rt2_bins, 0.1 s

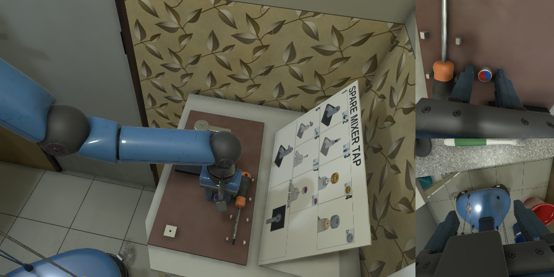R 454 -81 141, 0 0 -100, 0 -100 0, 94. L 572 315 21, 0 0 -100, -100 6 0, 36. Base. Camera 583 -70 786, -7 60 -80, 99 16 3

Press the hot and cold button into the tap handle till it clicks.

0 128 128 128 128 128 128 0 128 128 128 128 128 128 176 128 128 128
